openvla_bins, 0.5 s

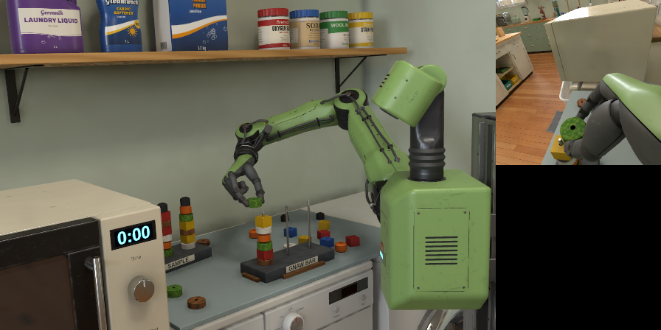R 11 87 1349, 43 80 -41, -81 13 -58, 18, tips 15 23 124, 15 67 125, 7 45 63, -10 43 56. Base. Camera 508, -5 -98 -17

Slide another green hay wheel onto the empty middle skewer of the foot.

128 128 128 128 128 128 7 128 128 128 128 128 128 128 128 128 128 128 128 128 128 91
